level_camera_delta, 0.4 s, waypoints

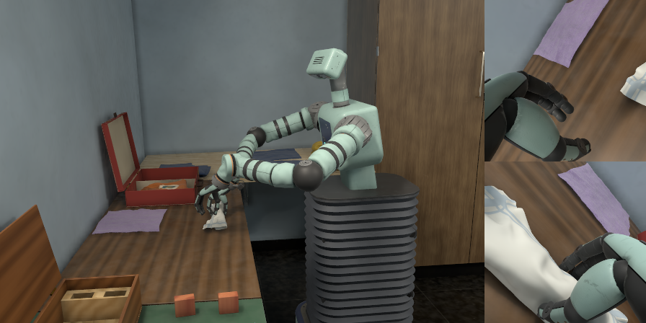R -119 602 1667, 1 100 0, -100 1 -5, 32, tips 13 14 105, 18 61 106, 3 56 107. L -135 523 1467, 0 100 0, 96 0 -28, 32, tips 13 -17 104, 17 -62 105, 4 -62 105. Base. Camera 625, -1 23 97, 100 3 0

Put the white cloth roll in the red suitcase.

R500500500500500500483t500502499i500492499m500497498 L500500500500500500501t500500500i500500500m500500500 B500500500
